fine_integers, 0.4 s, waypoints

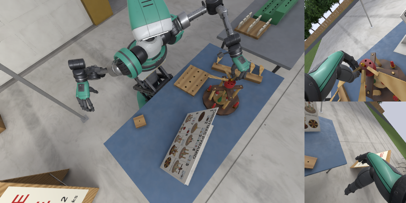R 110 -508 1075, 0 0 -100, 67 -74 0, 96, tips 15 -12 123, 21 106 124, 4 106 125, -13 107 122, -28 104 102. L 607 181 1008, 8 -4 -100, -98 16 -9, 5, tips 15 -36 124, 23 -57 125, 6 -56 125, -10 -43 56, -22 -42 51. Base. Camera 686 -471 1744, -41 24 -88, 70 70 -13
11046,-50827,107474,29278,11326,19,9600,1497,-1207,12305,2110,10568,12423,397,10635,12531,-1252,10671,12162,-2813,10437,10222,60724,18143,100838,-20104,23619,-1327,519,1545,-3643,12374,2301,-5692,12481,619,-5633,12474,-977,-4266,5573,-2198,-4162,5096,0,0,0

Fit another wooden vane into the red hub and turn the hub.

11073,-50797,107481,29203,11551,55,9600,1492,-1200,12307,2112,10562,12425,393,10631,12533,-1256,10666,12164,-2816,10434,10224,60783,18222,100796,-19844,23874,-1321,0,1650,-4845,11970,2188,-4989,12209,576,-4974,12133,-993,-4213,5587,-2128,-4079,5186,14,43,0
